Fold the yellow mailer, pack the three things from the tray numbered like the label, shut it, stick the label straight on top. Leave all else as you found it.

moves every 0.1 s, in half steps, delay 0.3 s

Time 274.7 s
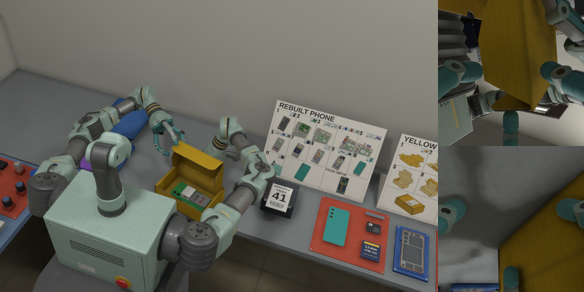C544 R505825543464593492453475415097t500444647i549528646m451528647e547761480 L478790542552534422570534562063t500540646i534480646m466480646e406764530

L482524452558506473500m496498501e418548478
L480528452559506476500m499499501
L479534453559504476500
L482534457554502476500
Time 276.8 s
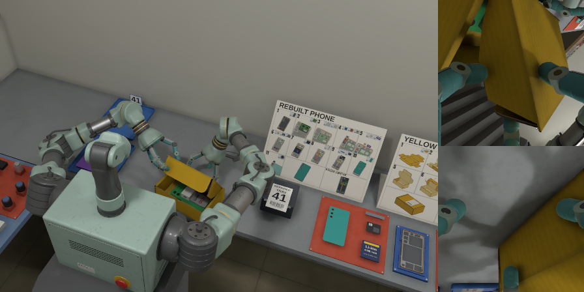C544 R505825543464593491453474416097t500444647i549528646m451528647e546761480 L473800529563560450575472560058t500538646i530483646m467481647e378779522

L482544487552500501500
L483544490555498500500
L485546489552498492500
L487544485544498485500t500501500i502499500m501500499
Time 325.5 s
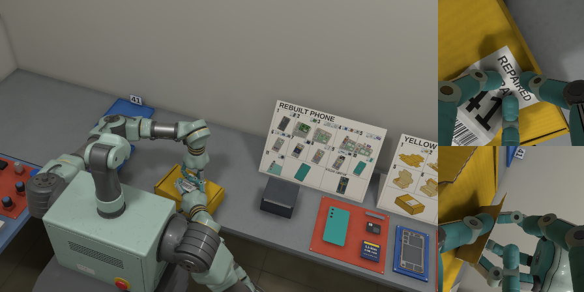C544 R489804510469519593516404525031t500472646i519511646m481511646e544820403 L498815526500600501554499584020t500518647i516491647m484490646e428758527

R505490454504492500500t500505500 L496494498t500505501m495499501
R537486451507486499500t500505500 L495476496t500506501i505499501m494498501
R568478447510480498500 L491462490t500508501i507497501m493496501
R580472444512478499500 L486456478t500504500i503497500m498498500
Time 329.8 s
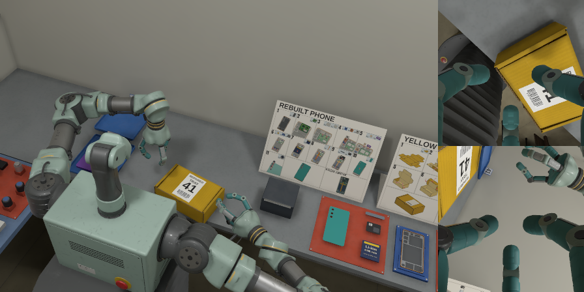C544 R522789479439505579508401512029t500477647i519511646m480512646e582764370 L464789528500600500554500584048t500532647i528484646m473484646e395743533

hold
hold
hold
hold
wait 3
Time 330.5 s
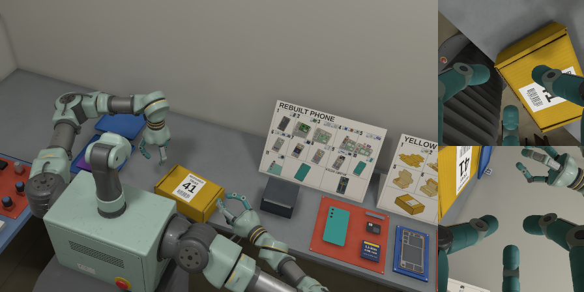C544 R522789479439505579508401512029t500477647i519511646m480512646e582763370 L464789528500600500554500584048t500532647i528484646m473484646e395743533

hold
hold
hold
hold
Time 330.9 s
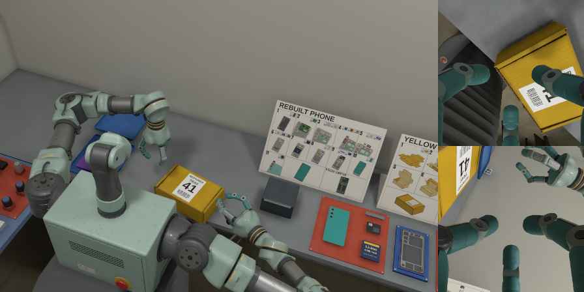C544 R522789479439505579508401512029t500477647i519511646m480512646e582763370 L464789528500600500554500584048t500532647i528484646m473484646e395743533

done
